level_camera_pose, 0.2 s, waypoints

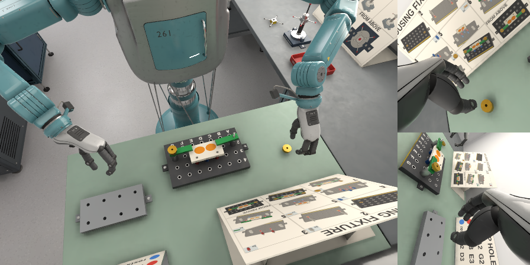R -291 556 220, 5 91 -42, 96 -15 -22, 38, tips 15 21 124, 24 73 126, 6 73 125. L 287 632 322, 0 100 -2, -25 1 97, 38, tips 15 -20 124, 24 -73 125, 6 -73 125. Base. Camera 719, -4 86 50, 100 4 0
R427639305505591458596485478038t500500500i500500500m500500500 L572658331500600498475501597038t500500500i500500500m500500500 B500500500

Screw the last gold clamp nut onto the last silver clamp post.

L573666331500600500474500596038t500501500
